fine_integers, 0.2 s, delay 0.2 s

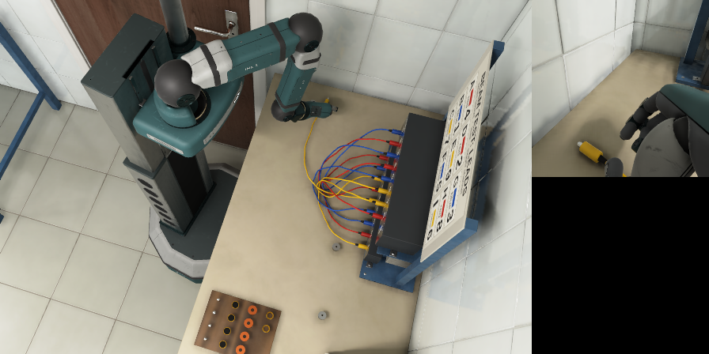R 315 392 860, -15 58 -81, 97 25 0, 14, tips 17 26 106, 17 68 107, 6 44 74. Base. Camera 575 -499 2420, -18 33 -93, 88 47 -1
31538,39231,86012,-15871,-20495,-5252,1433,1700,2635,10571,1731,6769,10745,650,4368,7402,0,0,0

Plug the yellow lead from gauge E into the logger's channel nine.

31646,41764,84350,-15556,-20696,-5031,1420,1695,2628,10571,1734,6752,10738,570,4306,7350,2,2,0
